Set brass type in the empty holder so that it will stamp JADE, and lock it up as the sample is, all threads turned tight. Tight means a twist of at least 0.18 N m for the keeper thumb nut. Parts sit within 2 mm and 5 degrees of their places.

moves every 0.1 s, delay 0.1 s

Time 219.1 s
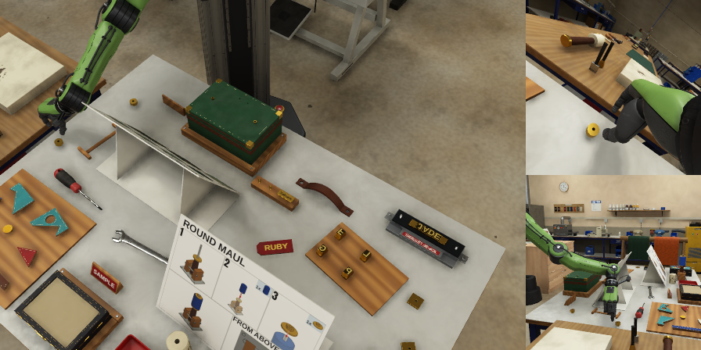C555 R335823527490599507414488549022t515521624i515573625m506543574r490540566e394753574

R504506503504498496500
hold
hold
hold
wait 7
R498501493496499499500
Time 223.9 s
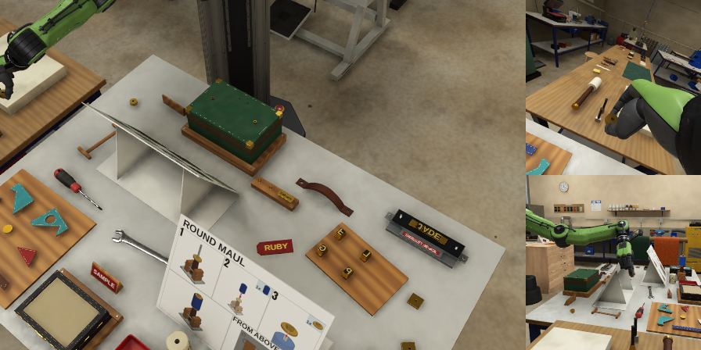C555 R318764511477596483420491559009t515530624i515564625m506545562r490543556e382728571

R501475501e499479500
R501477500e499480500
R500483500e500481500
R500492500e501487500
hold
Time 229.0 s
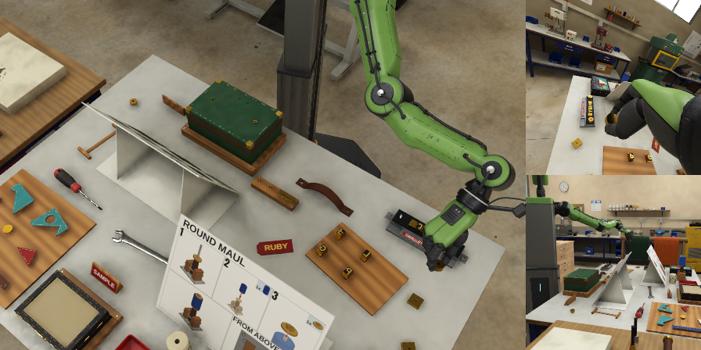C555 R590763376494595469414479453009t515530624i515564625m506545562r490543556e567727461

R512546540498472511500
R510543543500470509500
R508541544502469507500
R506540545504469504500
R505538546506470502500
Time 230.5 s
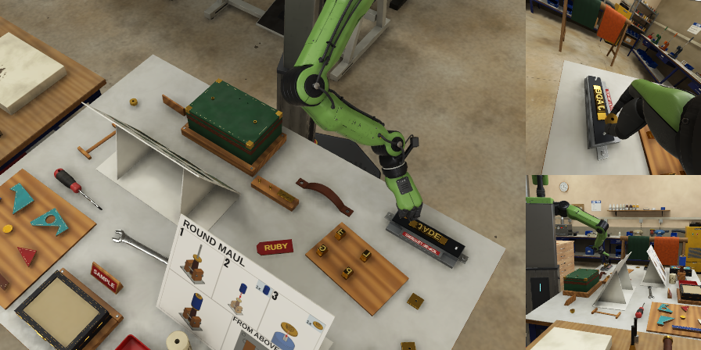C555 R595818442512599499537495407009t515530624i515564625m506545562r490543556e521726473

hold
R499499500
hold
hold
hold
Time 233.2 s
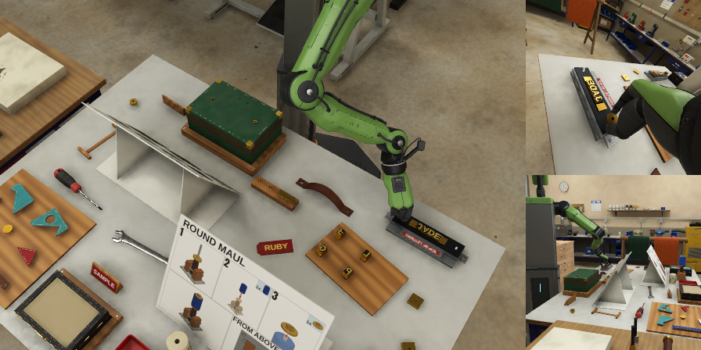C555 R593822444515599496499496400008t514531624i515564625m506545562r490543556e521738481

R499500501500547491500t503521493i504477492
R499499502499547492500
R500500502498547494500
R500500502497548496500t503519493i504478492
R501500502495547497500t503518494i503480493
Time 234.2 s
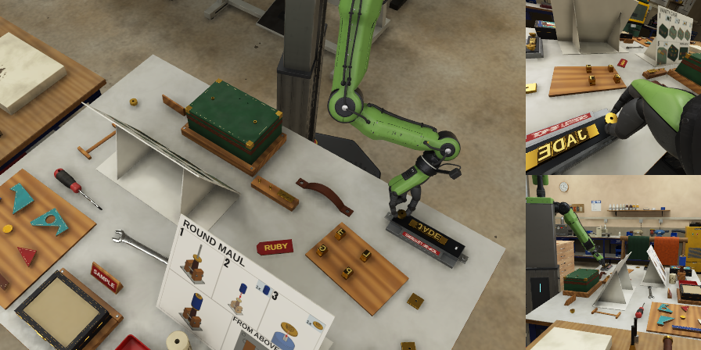C555 R593822445504593463401500489009t516531624i515564625m506545562r490543556e552763494

Rt501515496i503484495
R500500500500499500500t501511497i502488496
R499499500501495500500t500504499i500496499
R498499500502488500500t500499500i499501500
R497499499504473500500t500498500i500502500
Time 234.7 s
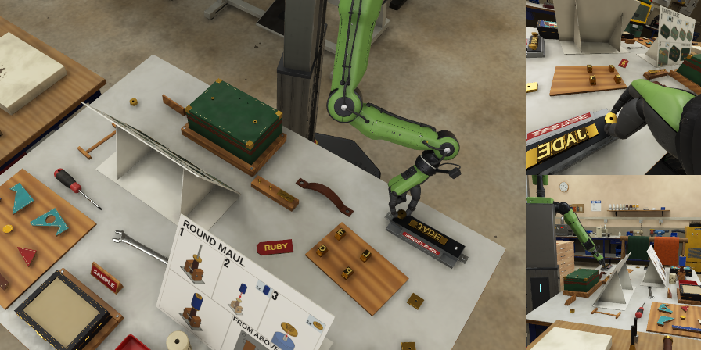C555 R593822445505593465401500485010t516530624i515565625m506545562r490543556e551763494

R497499498506459501500t499497500i500503500
R497499498505452503500t499496500i500504500
R499499498504450505500t499495500i500505500m500499505r500498504
R501500498503450506500i500503500m500499506r500499505
R502500498502450507500m500500506r500499505
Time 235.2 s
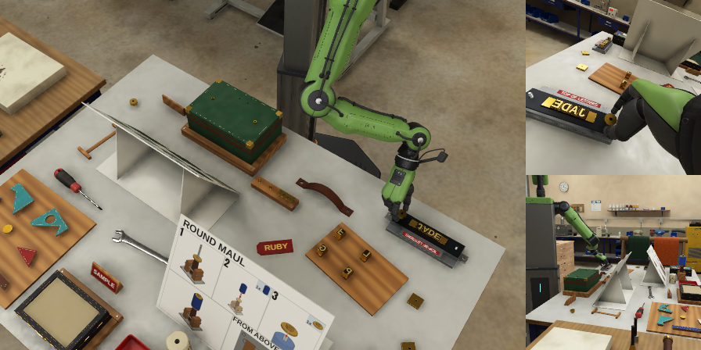C555 R592822444520597484441499420018t515524625i515570626m506544565r490542558e531754490

R502500499500451509500m500500506r500499506
R502499499499451511500m500500506r500499505
R502500500497451512500m500499504r500499504
R502500500496451513500m500500502
R503500501494451513500m500500501
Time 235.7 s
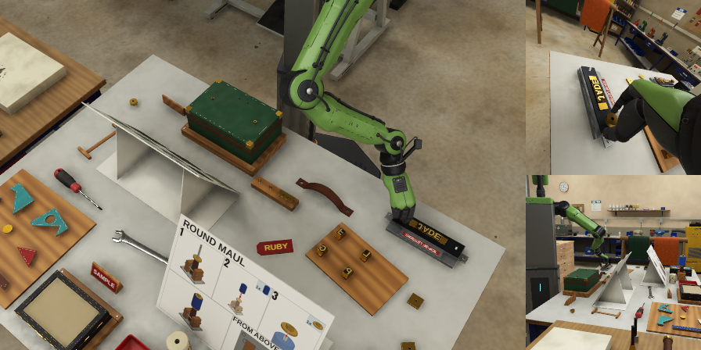C555 R593822444507600497528496404020t515522625i515571626m506543573r490540565e520737480

R503500502492452513500
R502500502490452512500
R500500503489451510500t500505500i500496500
R499501503487451508500t500506500i500495500
R499501503486453506500t500506500i500495500
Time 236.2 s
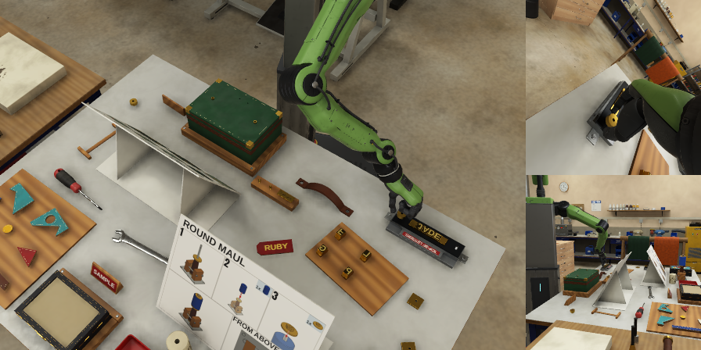C555 R593822445495597476596498473015t515526625i515568626m507543574r490540566e520725473

R498500503487459503500t500505500i500495500
R498500502490470501500t500504499i500496499
R500500501497492500500t501515495i502486495m500500498r500500498
R502500500505514500500t502526490i504476490m500500497r500500497
R503499498511532498500t503531487i505471487m500500497
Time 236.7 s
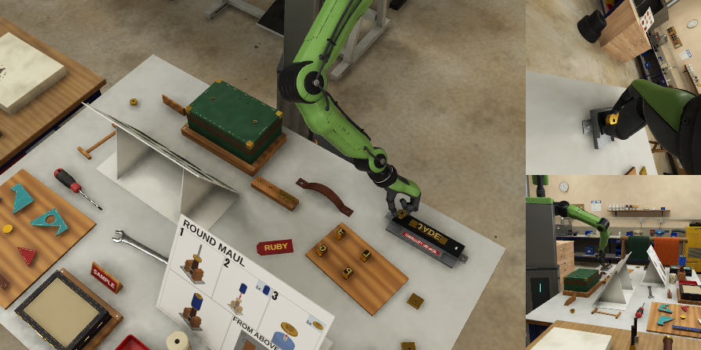C555 R593822445504593464599500510009t516529624i516563625m507543573r490540565e520723472

R502498498514542496500t504533485i506469485m500500497r500500497
R502498498514546494500t505535484i506468484m500500497r500500497
R501499497512547492500i506467484m500500497
R500499497511547490500t505533485i506468485m500500497r500500497
R499499498509547488500t504531487i506470487m500500497
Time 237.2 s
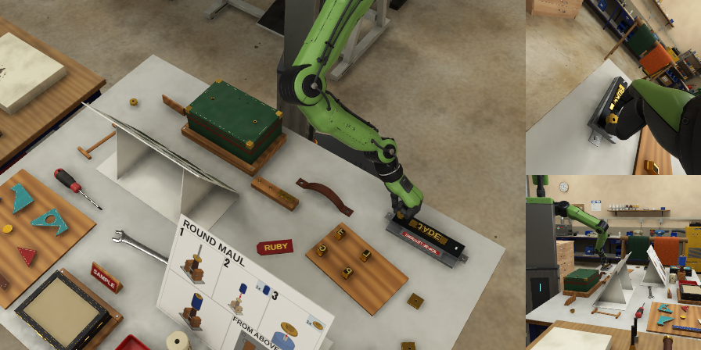C555 R593822444496599489577496436007t515531624i515563625m507543568r490540560e520727474

R498499498508547488500t504527489i505472488m500500497r500501497
R497499499506547487500t503525490i504474489m500500497
R497499500504547487500t503522492i504476491
R498499501502547488500t503521493i500477491m500501498r500501499
R499499501501547490500t508528488i496470485
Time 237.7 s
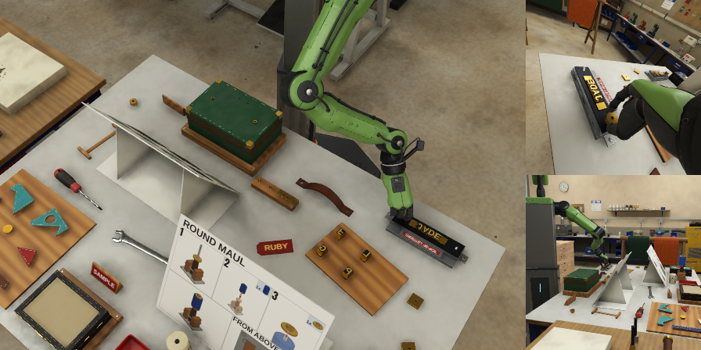C555 R593822444515599497500497400006t512532623i521564626m507543564r490541557e520738481

R497499502500547491500i503470486m500501499r500501499
R498499502499547493500t506526490i503473489r499501499
R498499503498547494500t505524491i503475490
R499499504496548496500t503522492i504478492
R501499504495547497500t501520493i503480493
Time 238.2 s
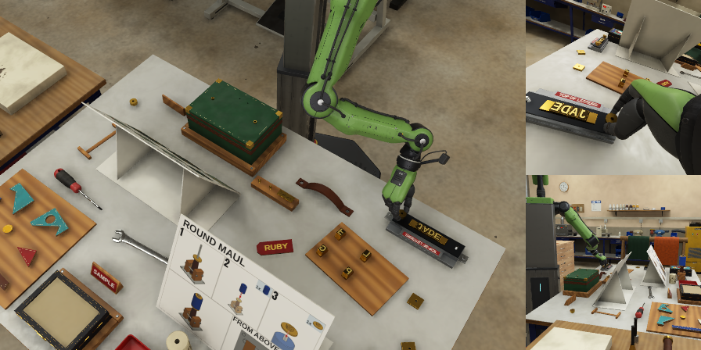C555 R592822444519596478423501436009t518530624i517563625m507545563r489543556e533755490

R501499503495542498500t501520493
R501499503495534500500t501519494i502482493
R501499503497520500500t501518494i502483494
hold
R499499502i502481493
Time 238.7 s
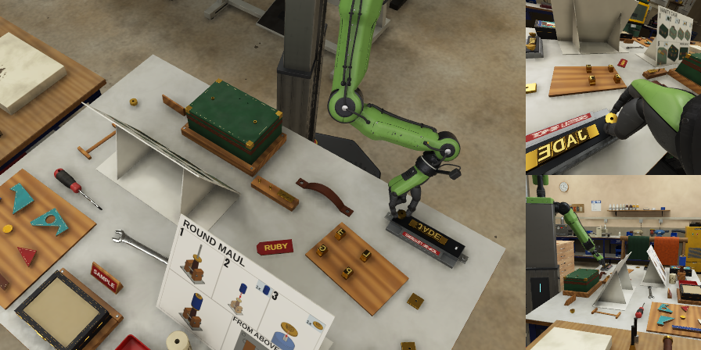C555 R593822444503593463401500490009t517530624i516564625m507545563r489543556e552763494

Rt501520493i503480492
R499499502500499500500t500516495i502484495
R499499502501495500500t500506499i501495499
R499499502502488500500t500499500i501501500
R498499500505473500500t500498500i501502500
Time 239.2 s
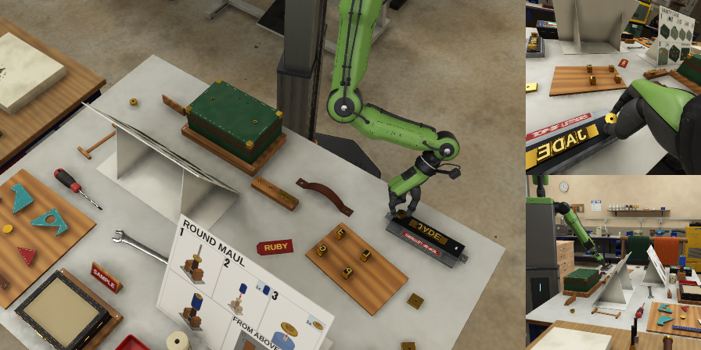C555 R593822444505593464401500485010t518530624i515564625m507545563r489543556e551763494

R497499498506458501500t499497500i500503500
R498499497506451503500t499496500i500503500
R499500498504450505500t498494500i500505500m500499505r500498504
R501500498503450506500t498496500i500503500m500498507r501499505
R501500499501450507500t498498500m500498508r500500507
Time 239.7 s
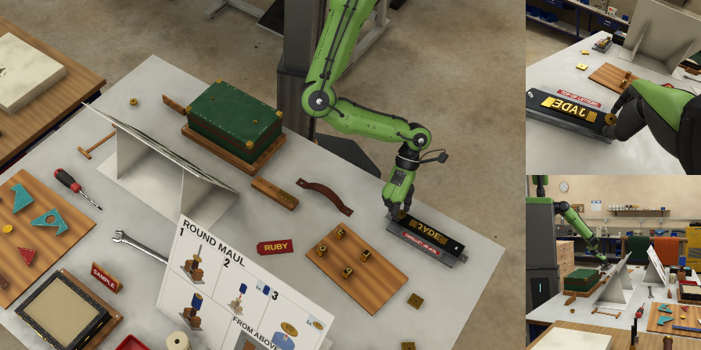C555 R592822444520597485440499420018t517524625i516570625m507544565r489542557e532754490

R502499499500450509500i499500500m499500506r500499506
R502500500499451510500t499500500m499501504r500499505
R503500500498451512500m500500502
R502500500496451513500m500501502
R502500501494451513500
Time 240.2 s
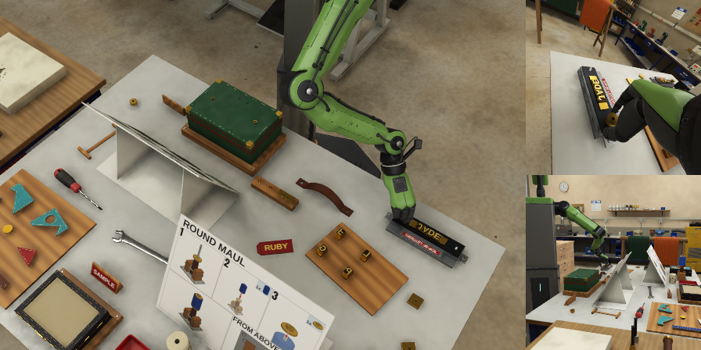C555 R593822444507600498528496404019t516522625i515571625m506543573r490541565e520737480

R502500502492452512500
R502500502490452511500
R501500503488451510500t499505500i500496500
R500501503486451508500i500495500
R498501503485453506500t500505500i500495500
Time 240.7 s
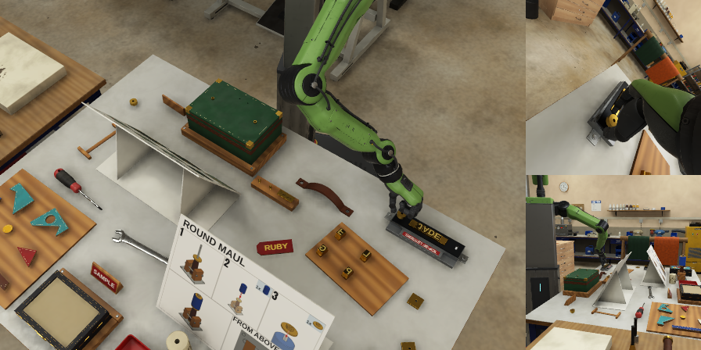C555 R593822445495598479593497464017t515525625i515569625m506544574r490541565e520726474

R497500503486460503500t500505500i500495500
R498499502489470501500t500504499i500496499
R500500501497492500500t501516495i502485495m500500498r500500499
R502500499506513500500t502527490i504475490m500500497r500500497
R503499498512531499500t503532487i505470487m500500497
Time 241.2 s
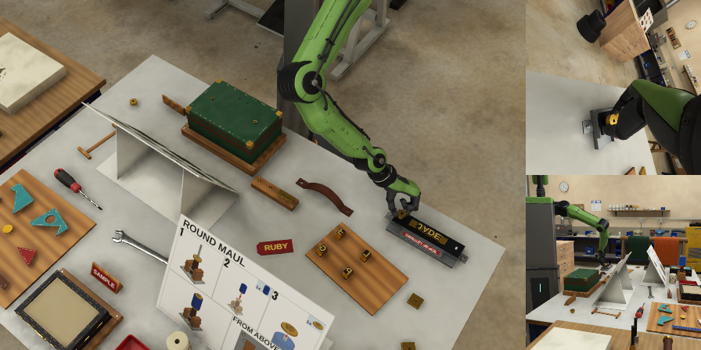C555 R593822445504593463600499510009t515529624i515563625m506544573r490541565e520724473

R503499498514542497500t504534485i506468485m500500497r500500497
R501499497514547494500t505536484m500500497r500500497
R500499497513548491500t507534485m500500497
R499499497511547490500t508532487i504472487m500500497r500501497
R498499498509547489500t507528489i503474489m500500497r500501497
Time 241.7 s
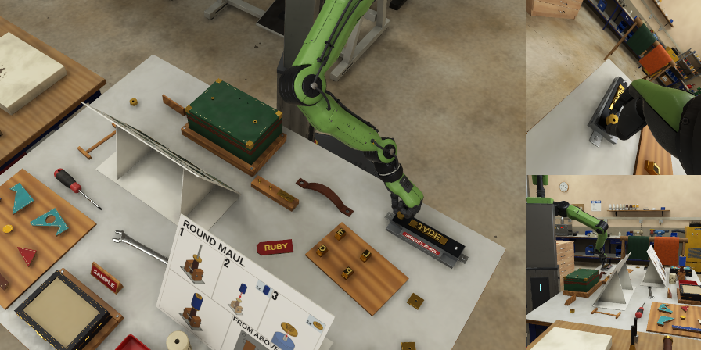C555 R593822444496599489577496436008t513531624i517563625m506544568r490541560e520727474

R497499499508547488500t506525491i503477491m500500497
R497500500506547487500t505522492i502479492m500500497r500501497
R497500500504547487500t506519494i501480493m500500497
R497500501503547488500t505517495i502482494m500501498
R497500502501547490500t502515495i503483494m500501498r500501499
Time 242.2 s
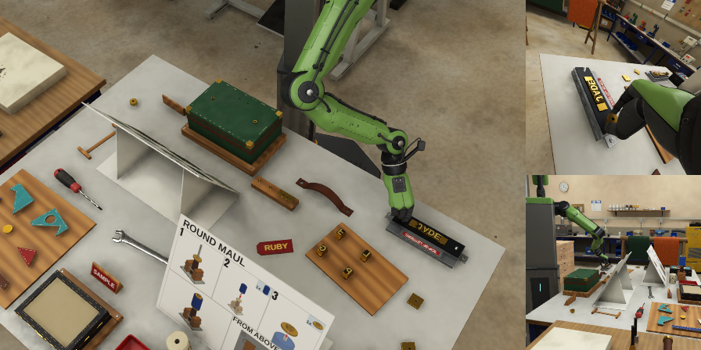C555 R593822444515599497500497400008t517531624i516564625m506544564r490542556e521738481

R498500503500547491500r500501500
R499500503499547493500
R500500504498548494500t501518494i503480493
R500500504497548496500t501523492i503476491
R501500504495546497500t501525490i504474489
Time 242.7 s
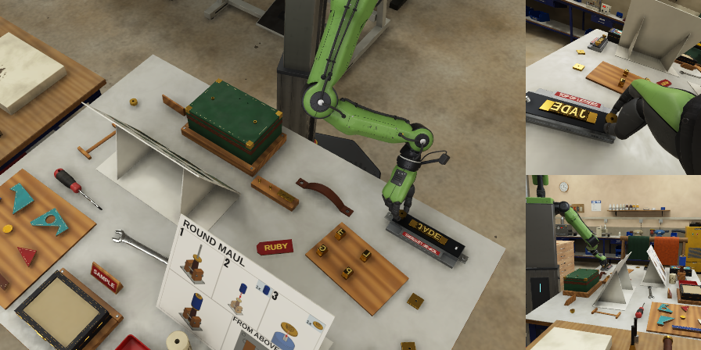C555 R593822444519596478423501437009t517531624i516564625m506545562r490543556e533755491

R501500504495541498500
R501500505495534500500i505475490
R501499504497520500500
hold
R499499500500501500500t505530487i496469484
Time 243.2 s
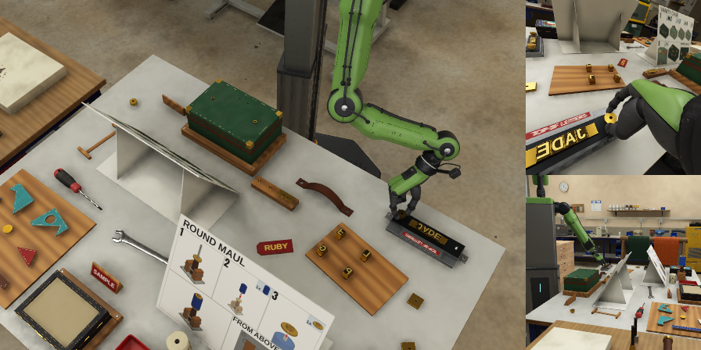C555 R593823445504593464401500489006t514532623i527562625m506545562r490543556e551763494

Rt509532485i494466481
R498499501t511532485
Rt507526489i501471486
R499499502501495500500t499511497i502490497
R500499500502488500500t494502499i504502501
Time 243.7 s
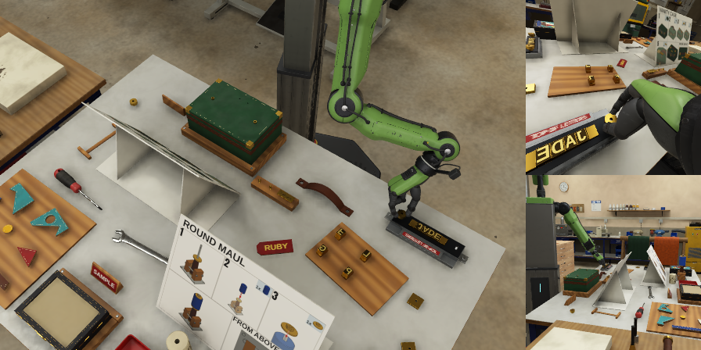C555 R592822445503593464401499489009t519530624i518562625m506545562r490543556e552763494

R498499498504473500500t494500499i503503501
R498499498506459501500t496499499i503504501
R498499498506451503500t498498499i502504500
R499500498504449504500t500495500i498505500m500499505r500498504
R500500498503449506500t501495500i496503499m500498507r500497506
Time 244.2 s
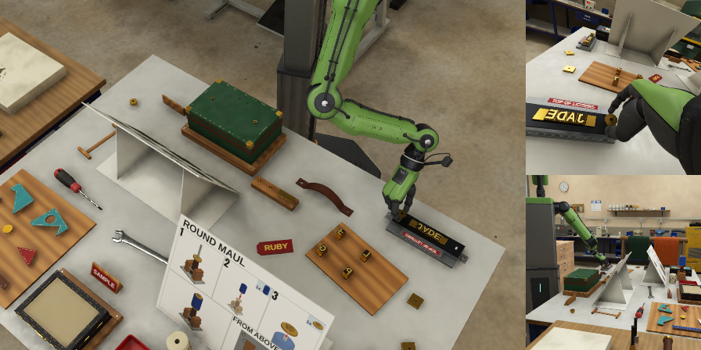C555 R592822444519596479426500432015t513527624i522568626m506545562r490543556e536757491

R502500498502449507500t502496501i495502500m500499508r500497507
R503500499501450509500t501499501m500500506r500499506
R503500500499450511500i497501500m500500505r500500504
R503499500498450512500
R502500500496451513500t501500500r500500501
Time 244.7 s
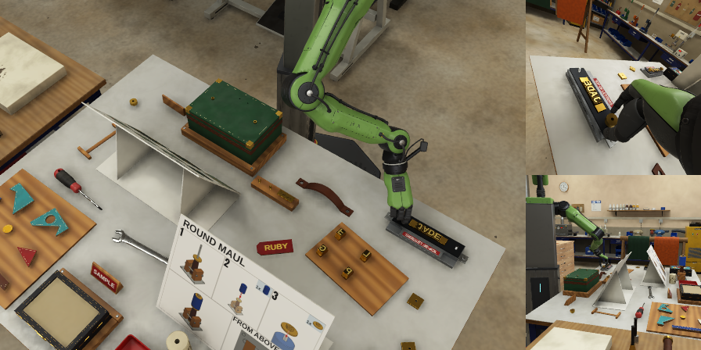C555 R593822444512599497510496401019t514523625i516571626m506543573r490540565e521740482

R502500501494451513500
R502500502492451513500r500500501
R502500503490452512500
R501500503488452510500t500505500i500496500
R500501503487451508500t500506500i500495500
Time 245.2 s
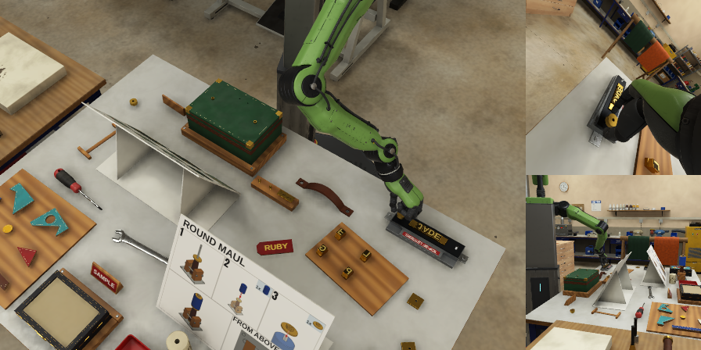C555 R593822444494598482589497455019t515523625i515571626m506543574r490540566e520726473

R499501503485452506500i500495500
R498500503486459503500t500505500i500495500
R498499502489470501500t500504499i500496499
R499500500497492500500t501516495i502486495m500500498r500500498
R501499499505514500500t501524491i503479491m500500497r500500497
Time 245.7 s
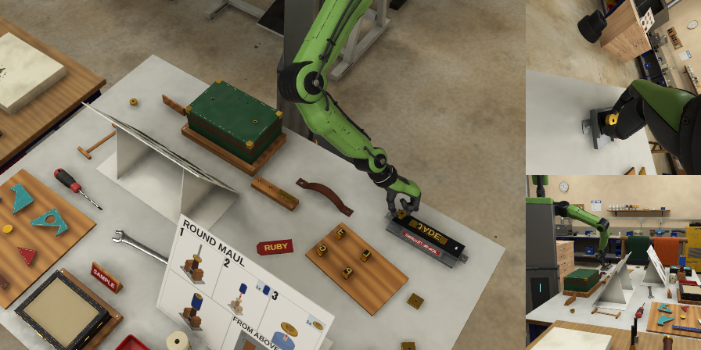C555 R593822445506592462599500516011t516528625i515565625m506543574r490540566e520723472

R503499498511532498500t502527490i504475490m500500497
R503499498514543496500t502529488i504473488m500500497r500500497
R502498498514547493500t502530487i505472487m500500497r500500497
R501498497513547491500t504534485i505469485m500500497
R501499498511547489500t505534484i501468484m500500497r500500497
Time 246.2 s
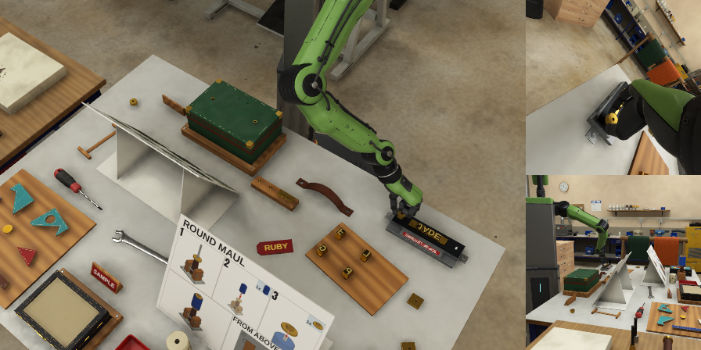C555 R593822444494599484587497451007t514531624i520563625m507543569r490540561e520726473

R498499496509547489500t506534484i503468484m500500497
R496499496508547488500t505532485i505470485m500500497r500501497
R495499497506547487500t504529487i504471486m500500497r500501497
R495499498504548488500t502527489i504473488m500501498
R495499500502548489500t500524490i504475489r500501498
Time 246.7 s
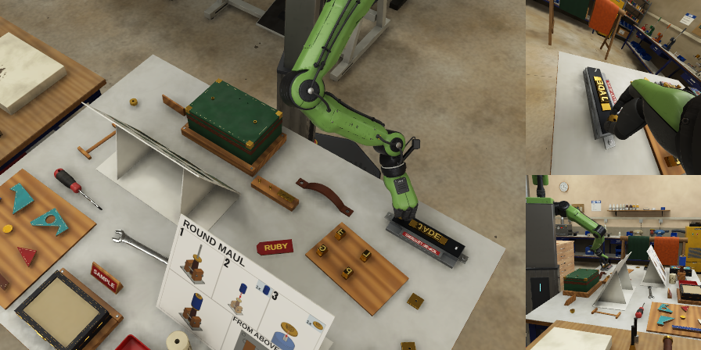C555 R594822444511599498518496402005t519533623i516562624m507543564r490541557e520735479

R494499501501548490500t499523491i503476490m500501499
R495499502500548492500t499522492i504477491m500501499r500502499
R495499503499548493500t499521492i502478491
R497500503498548494500i498479491
R497500503497548496500t503523491i498477490
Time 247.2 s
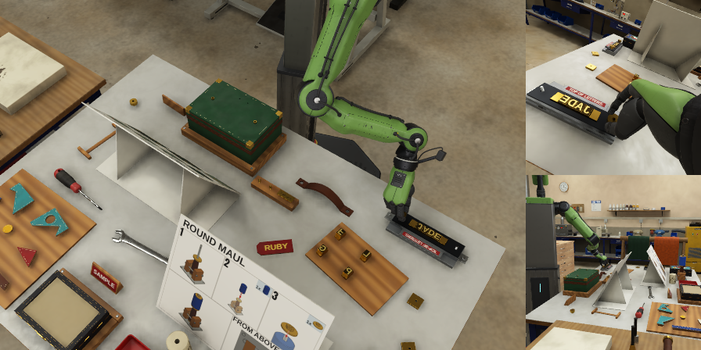C555 R594822443522596482436501424006t516532624i519562625m507545563r490543555e529752489

R497500507496547498500t502522492i502479491
R498500508495542499500t500520493i503481493
R500500507495534500500t498518494i503483494
R500499507497520501500t497517494i503485494
Rt497516495i503486495
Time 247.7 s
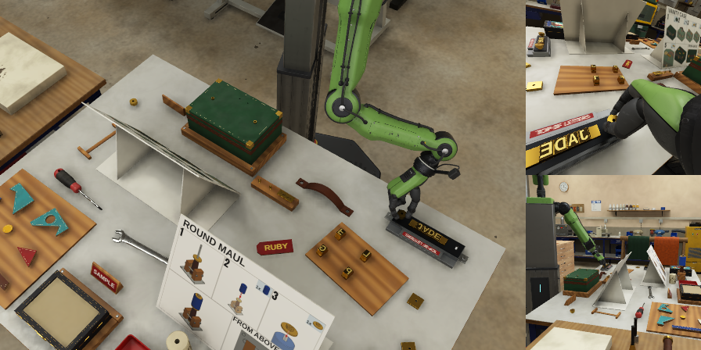C555 R593822443505593464401500486007t520532624i516562625m507545563r490544555e550762493

R499499505500501500500t496515495i502486495
Rt496517494i501485494
R500499505t497514496i501487496
R500499506502495500500t499505499i501496499
R499499507503488500500t500499500i501501500
